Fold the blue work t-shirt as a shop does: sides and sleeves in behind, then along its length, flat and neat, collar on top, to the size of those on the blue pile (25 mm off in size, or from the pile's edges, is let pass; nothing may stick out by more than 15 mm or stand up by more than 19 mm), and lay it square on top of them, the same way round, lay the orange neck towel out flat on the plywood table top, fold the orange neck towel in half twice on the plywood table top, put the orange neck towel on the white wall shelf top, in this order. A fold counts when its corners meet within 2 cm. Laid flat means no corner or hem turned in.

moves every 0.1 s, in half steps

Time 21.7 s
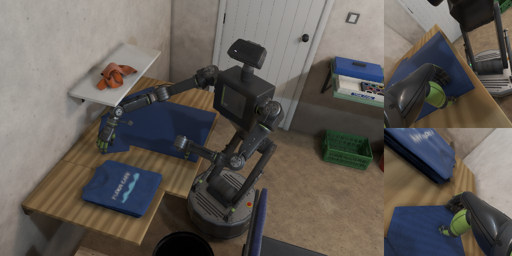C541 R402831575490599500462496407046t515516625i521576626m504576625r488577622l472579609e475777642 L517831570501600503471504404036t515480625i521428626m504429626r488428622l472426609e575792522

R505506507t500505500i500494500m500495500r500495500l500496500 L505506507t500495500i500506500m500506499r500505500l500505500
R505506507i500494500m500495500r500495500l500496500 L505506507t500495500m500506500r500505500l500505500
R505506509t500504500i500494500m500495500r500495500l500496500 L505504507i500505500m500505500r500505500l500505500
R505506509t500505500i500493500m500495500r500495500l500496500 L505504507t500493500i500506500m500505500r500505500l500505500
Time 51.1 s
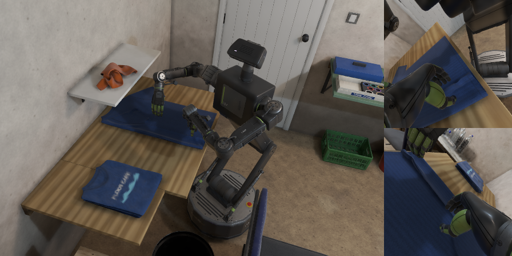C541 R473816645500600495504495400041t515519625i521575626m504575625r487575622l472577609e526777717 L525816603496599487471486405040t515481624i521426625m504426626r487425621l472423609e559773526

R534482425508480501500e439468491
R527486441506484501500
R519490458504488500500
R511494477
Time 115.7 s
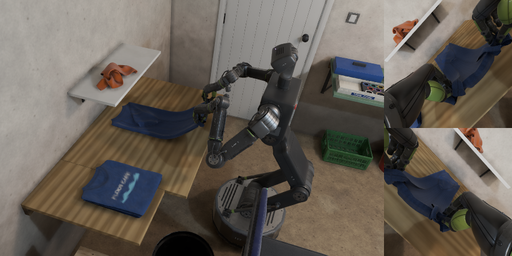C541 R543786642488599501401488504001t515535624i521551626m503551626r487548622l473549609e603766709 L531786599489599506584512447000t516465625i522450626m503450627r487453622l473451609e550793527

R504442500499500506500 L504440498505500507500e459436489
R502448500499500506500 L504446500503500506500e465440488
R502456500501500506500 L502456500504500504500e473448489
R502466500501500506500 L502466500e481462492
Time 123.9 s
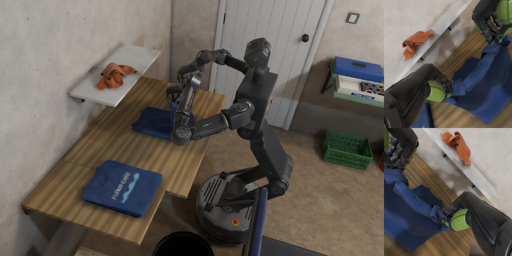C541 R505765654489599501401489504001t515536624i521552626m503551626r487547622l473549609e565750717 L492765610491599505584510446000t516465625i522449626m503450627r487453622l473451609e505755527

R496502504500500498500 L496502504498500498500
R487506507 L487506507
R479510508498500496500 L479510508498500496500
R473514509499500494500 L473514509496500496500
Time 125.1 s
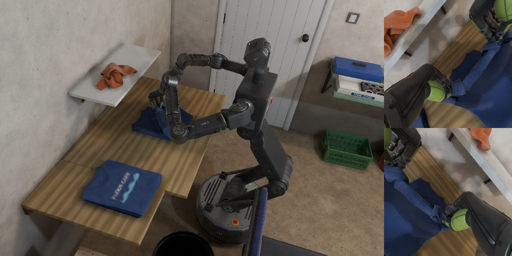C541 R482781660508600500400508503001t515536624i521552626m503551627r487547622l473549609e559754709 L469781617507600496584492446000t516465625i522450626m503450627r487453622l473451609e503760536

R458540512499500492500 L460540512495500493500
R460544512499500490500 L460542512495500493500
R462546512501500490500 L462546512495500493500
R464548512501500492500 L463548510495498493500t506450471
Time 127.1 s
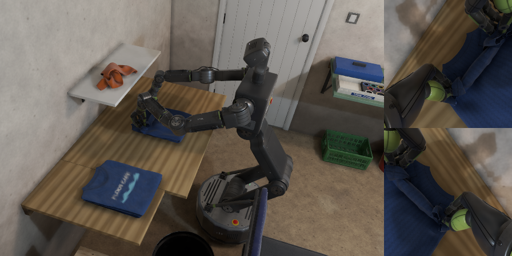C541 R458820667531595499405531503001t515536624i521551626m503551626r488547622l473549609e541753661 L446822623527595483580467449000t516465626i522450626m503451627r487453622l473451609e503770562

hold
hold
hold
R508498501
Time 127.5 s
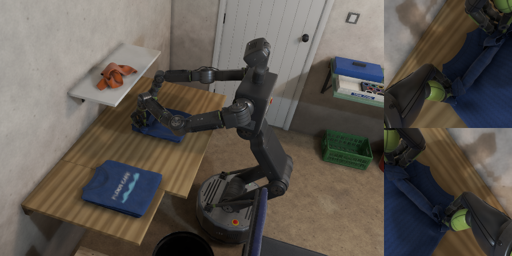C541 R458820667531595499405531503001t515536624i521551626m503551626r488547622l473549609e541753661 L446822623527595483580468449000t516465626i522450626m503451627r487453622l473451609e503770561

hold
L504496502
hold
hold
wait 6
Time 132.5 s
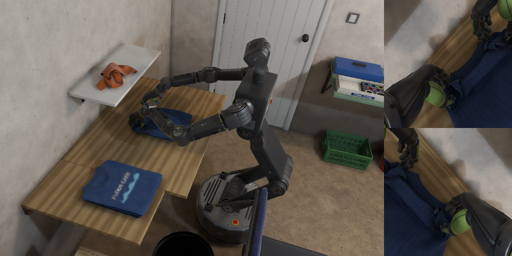C541 R450826669497600500400497504031t515523624i521570625m504569626r487569622l472573609e550768688 L438826625498600502584503446029t515477624i521432625m504432625r487430622l472430610e506777550

R514498500502500498500t500504500l501495500 L510498497500500498500i500503500
R512498497t500504500l500497500 L510498497498500498500t500496500
R512496499t500508498i500497499m500497499r500494500l500493500 L512498497t500496499i500501500r500505500l500505500
R512496499t500502500i500499500m500500499r500500499l500499500 L512498499t501487497i500506499m500504499r500505500l500506500
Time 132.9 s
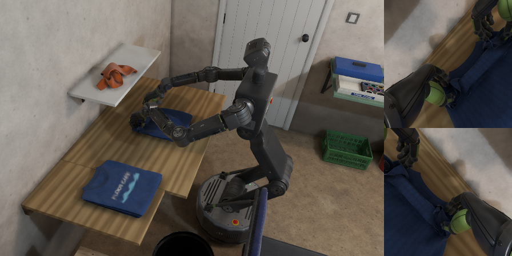C541 R452826669498600501400498504022t515528624i521565625m504565625r487565622l472567609e551768690 L440826625499600501584502446023t515472624i521435625m504434625r487435622l473432610e506778549

R512498497r500501500l500501500 L512498499t500498500i500501500m500501500
R512498497r500503500 L512496499t501493498i500504499m500502499
R512498499498500498500 L512496497t501490497i500506498m500503499r500502500l500502500
R512496497m500500501 L512496497500500498500t501494498i500504499
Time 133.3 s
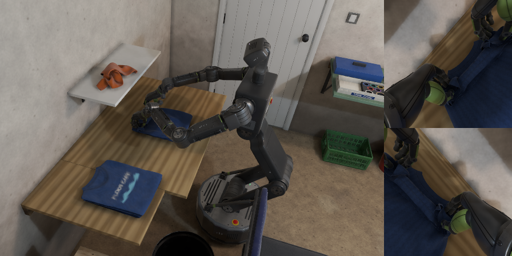C541 R454826668499600501400499504021t515529624i521565625m504565625r487566622l472568609e552769692 L442826624499600501584502446009t516463622i521439624m504437624r487439622l473438610e507778547

R512496497 L512498497t500500501i500501500m500501500r500502500
R512498497 L512498499t499506502i500498501l500501500
R512498497 L512498499498500500500t499506502i500498501m500499501r500502500l500502500
R512498497 L510498497m500500501
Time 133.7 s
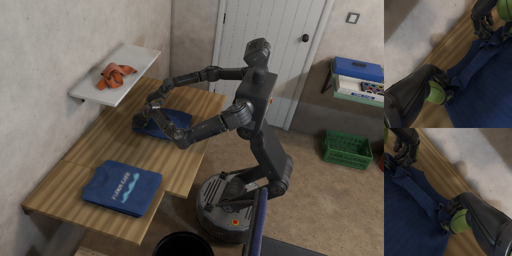C541 R456826668499600500400499504021t515529624i521565625m504565626r487566622l472568609e553769694 L444826624500600501584501446010t515464623i521440624m504438624r487441622l473439610e507778546

L508498499t500503501i500499501
Lt500503501
Lr500501500
Ll500501500
R504496500m500499500r500496500l500496500 L502496500
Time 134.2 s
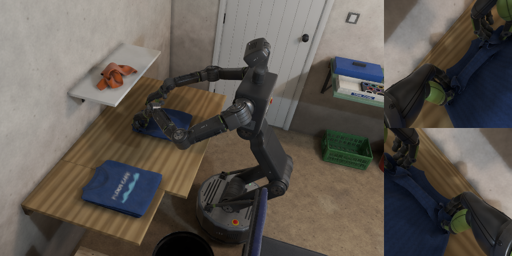C541 R457826667499600500400499504021t515529624i521565625m504565626r487566622l472568609e554769695 L445826623500600500584500446014t515467624i521439625m504438625r487443622l472441610e507778545

R504488500500500502500t501509498i500496499m500497499r500494500l500494500 L504488500502500502500r500499500l500499500
R504476500500500504500t501518495i500491498m500495498 L504476500504500504500t500501501i500499500m500499500r500496500l500496500
R506466501501500508500t502524491i500488496m500493497r500496500l500497500e506484519 L506468499503498506500t500502501r500494500l500494500
R508464501501500510500t501516494m500495498l500498500 L508464497505498509500i500499500
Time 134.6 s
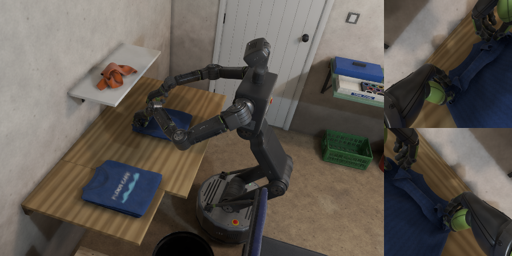C541 R457821668495600501400495504001t516544620i521559624m504560624r487560622l472562609e554768698 L445821623496600503585505447016t515469624i521438625m504438625r487439622l472437610e507778543

R512472501501500512500t501505498i500496499m500497500r500498500l500497500 L511474495507498511500
R516486498501500512500t500501500i499497499m500499500 L515488494507498513500
R523494496500500514500t500498501i499498500m500499500r500498500 L519494492507498513500e511506471
R528498497500502516500t499496501i500499500r500498500l500499500 L523496490509498513500
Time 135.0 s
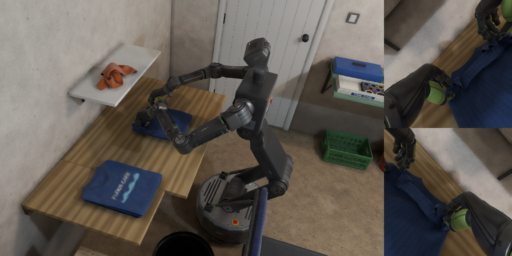C541 R461819667485599501401485504002t516542621i520559624m504560624r487558622l472559609e558768703 L448819622487599508584515449016t515469625i521438625m504437625r487437622l472435610e509779537

R532498498500502516500t499495502i500500501m500500501 L526498487509498513500
R533500496500500514500t500495502i500501501 L530500487507498513500
R531500495500500514500t500496502i500502501m500501501 L527500489507498513500
R529502495500502514500t500493502i500504501m500503501r500507500l501507500 L525502491507498513500
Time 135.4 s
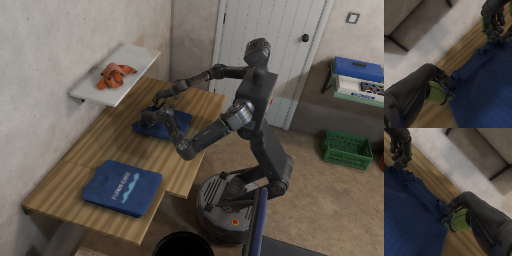C541 R467819666474597502404474505009t515536623i521560625m504560625r487557622l472559609e565773709 L453819619477596513583526451016t515469625i521438625m504437625r487437622l472435610e514782530

R523508496499502510500m500503500 L521508492505498509500
R516512498499500506500 L515512496
L508506499
hold
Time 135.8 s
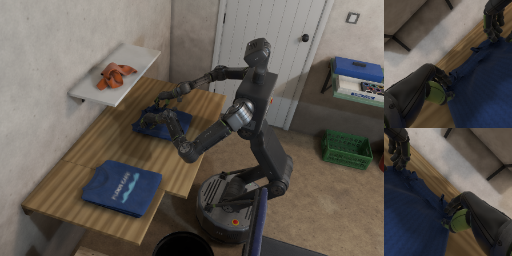C541 R469821665470596502405470505016t515531625i521563626m504563625r487563622l473566610e569776711 L455821618475596515583529452016t515469625i521438625m504437625r487437622l472435610e516784528

R502498500 L502498500
L502498500
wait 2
R510498499 L510496497
R518498498 L519498494
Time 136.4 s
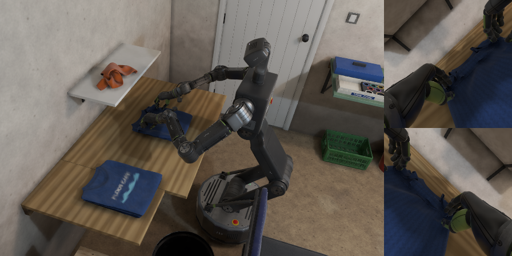C541 R470821665471596502405471505016t515531625i521563626m504563625r487563622l473566610e569776711 L456821618475596515583529452016t515469625i521438625m504437625r487437622l472435610e517784527

R525500497 L523500492
R525504495500500502500 L525502493500500502500
R517508496 L517506496
R508512499 L508510499
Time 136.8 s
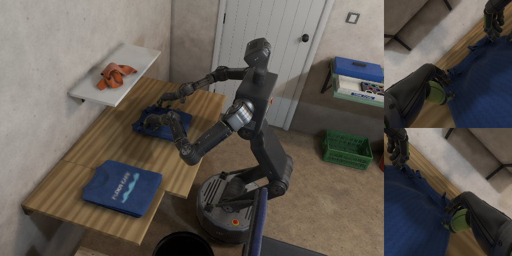C541 R474822664470595502405470505016t515531625i521563626m504563625r487563622l473566610e572778712 L460822616474595514583530452016t515469625i521438625m504437625r487437622l472435610e519785525

R504518500 L504516500
R502522500 L504522500
R502520500 L504522500
R502516500 L502518500
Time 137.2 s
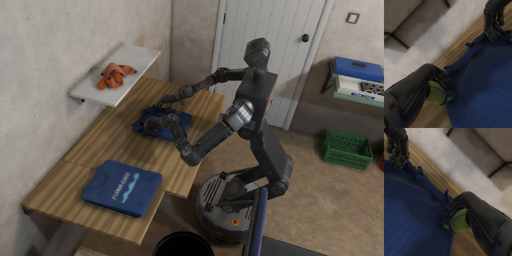C541 R474827664470595502405470505016t515531625i521563626m504563625r487563622l473566610e572781711 L460827616474595514583530452016t515469625i521438625m504437625r487437622l472435610e520787525

R502508500 L502508500
R502502500
Rt500499500
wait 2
Rt500499500
L500500500
hold
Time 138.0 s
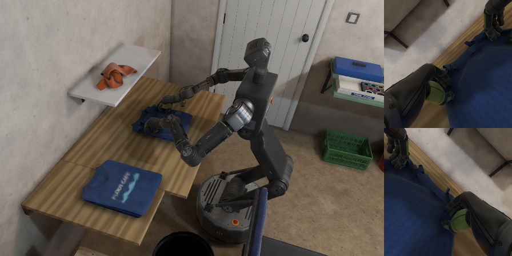C541 R474828664470595502405470505017t515531624i521563626m504563625r487563622l473566610e572781711 L460828616474595514583530452016t515469625i521438625m504437625r487437622l472435610e520787525

hold
Lt500500499
Rt500499500
hold
Lt499501500
R500500500500500498500t500486500i500512500m500512500r500511500l500511500 L500498502500500498500t499515500i500487500m500487500r500489500l500487500
R496500500499500492500t500473499i500522499m500517500r500521500l499520500 L498498504499502494500t499527499i500478500m500479500r500482500l498480500
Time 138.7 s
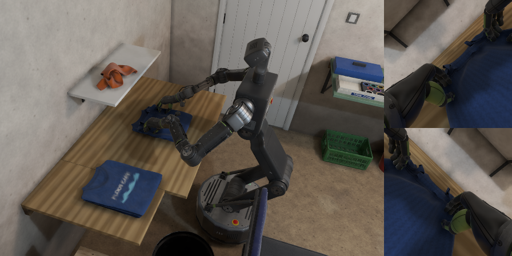C541 R474828664471596502404471505027t515526624i521569626m504569625r487569622l473571610e572781711 L460828617475596514583529452028t515475624i521431625m504431625r487431622l472428610e520787525

R494498501499500488500t501470498m500518500l500519500 L495498506495502491500t500529499m500482500l499481499
R496500502499500488500t500474498i500511500m500512500l500511499 L496498504495500491500t500525498m500489500r500488499l501489499
R496500502499500490500t500481498i500503500 L496500504495500491500t500517499
R496500500499500492500 L496500504497500494500t500508500i500501500m500501500r500499500l501502500
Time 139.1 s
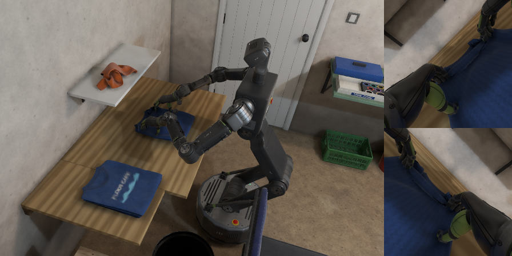C541 R472827664479598501402479505069t516500622i521584625m504584625r487584622l472587609e568778709 L459828618482598511584521451068t515499623i521416625m504416625r487416621l472413609e517785528

R496502502501500494500t499506502i500495500m500497500r500494500l500493500 L498500504497500494500t500489502i500506500m500504500r500506500l500508500
R496500502500500496500t500527501i500488499m500492499 L498500504496500496500t501473500i500513499m500508499
R496500502500500496500t501543496i500480497m500489498e489488495 L496500504496500496500t502460495i500518497m500510498
R494500501500500496500t502541492i500482497m500489498r500497500l500498500 L494500503i500515497m500509498r500504500l500504500
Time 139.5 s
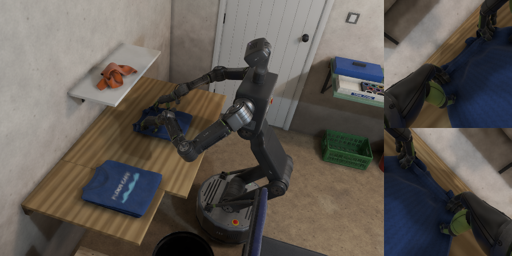C541 R471828664484599501402484505027t516529622i521569624m504575624r487578622l472580609e566776708 L458828618486599508585517450025t517469622i521432623m504425624r487422621l472421609e515784530

R492498501498500496500t502524493i500486497m500488498r500491500l500491500 L493498505498500498500t500486497i500510499m500509500r500510500l500509500
R494498501t500504499i500493500m500489500r500486500l500487500 L495496506498500496500t499502501i500504501m500508501r500512500l500512500
R496496500500500498500t499491504i500498501r500486500l500486500 L498496504t499508503i500501502r500511500l500510500
R496496500500500498500t498489505r500489500l500490500 L498496504498500498500t499508503m500505500r500508500l500508500
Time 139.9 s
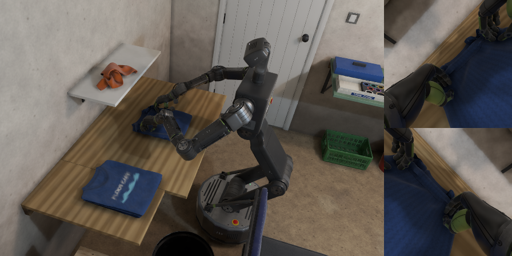C541 R469828664486599501401486505008t517538620i521560623m504563623r487564622l472566609e564775707 L456828619488599508585514450015t516466622i521437624m504434624r487435621l472433609e514784532

R496496500500500498500t499491503i500501501m500497501r500493500l500493500 L496496504m500503500r500506500l500506500
R496496502500500498500t499494502i500501501r500495500l500495500 L496496504498500498500t499504501r500505500l500505500
R498498502500500498500t500495501 L498498504m500502501
R500498500t500496501i500500501r500497499l500498500 Lt500503501r500502500l500502500
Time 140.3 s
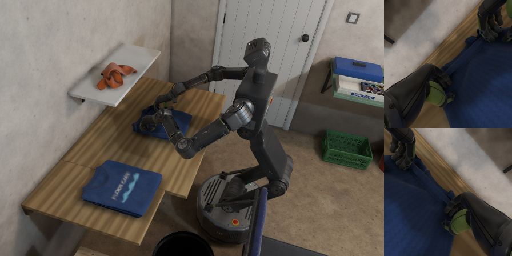C541 R468828664488599501401488505015t516530623i521561624m504560624r487558622l472560609e563774706 L455828620490599506586512450018t515471623i521437625m504437625r487441622l472439609e513783534

Rm500499501l500498500
Rt500498501m500500501 Lr500501500
Rr500499500 Li500501501r500502500l501501500
Rm500499500r500498500l501499500 Lm500501500l501502500
Ri500499500
Rl500499500 Li500501500r500502500l500502500
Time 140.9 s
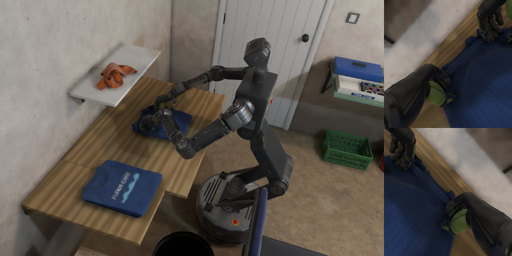C541 R468828664488599501401488505016t515528624i521560625m504559625r487555621l473557609e563774706 L455828620489599506586512450018t515472624i521438626m504439625r487444622l473442609e513783534

Rm500499500r500499500l500499500 Lt500499500i500501500m500501500
hold
Rl500499500 Li500501500m500501500
Rr500499500 Lm500501500r500501500l500501500
Li500501500
Lm500501500
Rm500499500 Li500501500
Lt499499500m500501500l500501500
R502500500500500502500 L504500500502500502500r500501500
R504502500500500504500 L504502500502500504500i500501500m500501500
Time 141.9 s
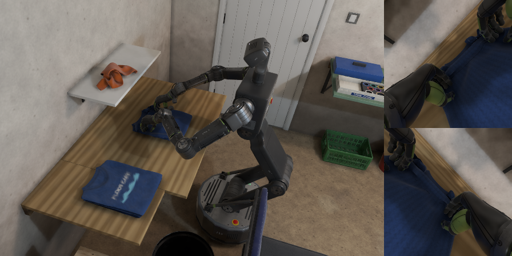C541 R468828664487599501401487505015t515528624i521560625m504558625r487554621l472556609e563774705 L455828620489599507586513450015t515471624i521440626m504441625r487446622l472444609e514784534

R504502500499500506500i500499500 L502502500501500506500
Rl500499500 L502500500
Rt499500500 Lt500499500m500501500l500501500
Lr500501500
R502500500 Li500501500
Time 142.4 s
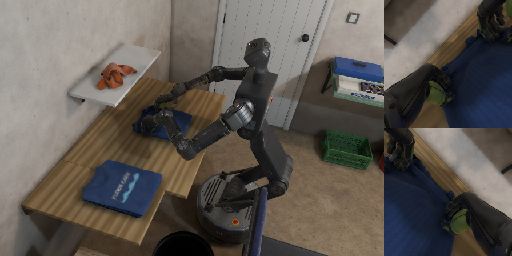C541 R468829664485599500401485505015t515529624i521559625m504558625r487554621l472555609e564775706 L455829619486599508585516450013t515470624i521441626m504442625r487447622l472445609e514784533

Rr500499500
Lm500501500
hold
Lr500501500
Lt500499500l500501500
hold
Li500491500m500490500r501491499l500491500
Lm500491499l499486502
Li500481503m501487502r502487502l498483502
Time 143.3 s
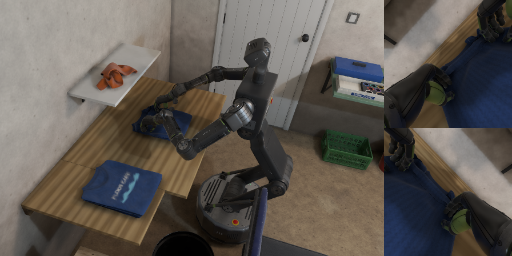C541 R468829664485599500401485505014t515529624i521559625m504558625r487553621l472555609e564775706 L455829619486599507585515450018t515469624i521436626m504436625r488442621l472438610e514784533

Li500481502m500481504r501481504l501483500
Li500481501m500481504r500481503l502482498
Li500480498m500482501r500481502l503482497
Li500484498m500484499r499481500l502483496
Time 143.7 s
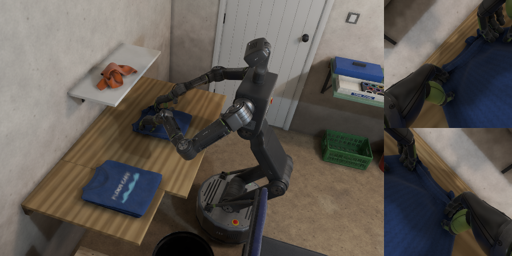C541 R468829664485599500401485505014t515529624i521559625m504558625r487553621l472555609e564775706 L455829619486599508585515450040t515469624i521412628m504415629r489420625l473416609e514784533

Li500488498m500485498r499481499l500486496
Li500493499m500485497r499481497l499489496
Li500495499m500488497r499486497l498491496
Li500495499m500493498l499494497
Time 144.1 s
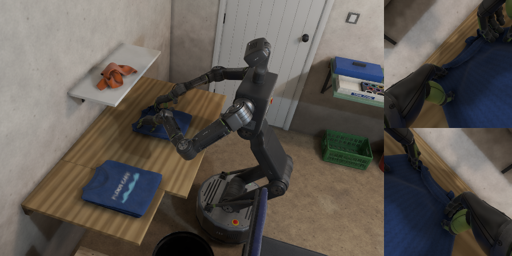C541 R468829664485599500401485505014t515529624i521559625m504558625r487553621l472555609e564775706 L455829619486599508585515450056t515469624i521399626m504397626r488397623l473399604e514784533

Li500496498
Li500497499
hold
hold
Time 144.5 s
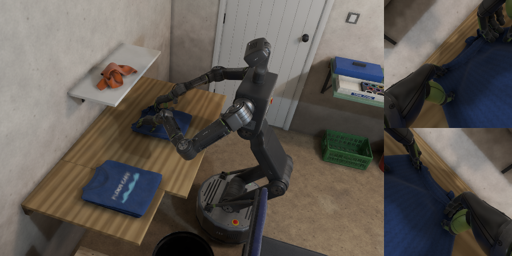C541 R468829664485599500401485505014t515529624i521559625m504558625r487553621l472555609e564775706 L455829619486599508585515450060t515469624i521394624m504394625r487394622l472396602e514784533

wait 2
Ri500510500m500510499r501509499l501509500
Ri500513502m500510500r502510500l498517502
Ri499519503m500516504r502517504l499517502
Ri500519501m500519504r501519504l501517500
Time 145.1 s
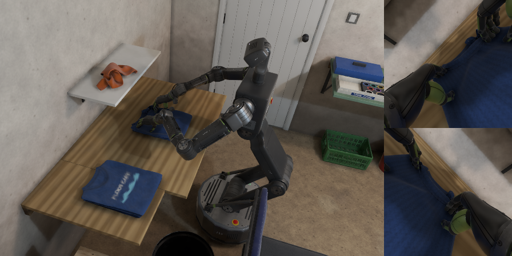C541 R468829664485599500401485505026t515529624i521572627m504569626r489564622l471570611e564775706 L455829619486599508585515450060t515469624i521394624m504394625r487394622l472396602e514784533

Ri500519500m500519503r500519503l502518498
Ri500517499m500517501r499519501l503518496
Ri500510500m500516499r499519500l501517495
Ri500508500m500515498r499519498l499515494
